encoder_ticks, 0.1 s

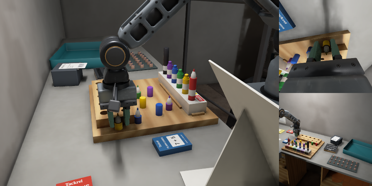R joints -1 46 85 0 49 -93, 586 9 59, 0 0 -100, 100 7 0, 30. Torso joints 464. Base. Camera 610 550 386, -14 -90 -42, -99 16 -2
2037,2567,3020,2049,2606,991,30,464,0,0,2048

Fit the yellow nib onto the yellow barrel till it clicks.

2037,2567,3020,2049,2606,991,1,464,0,0,2048
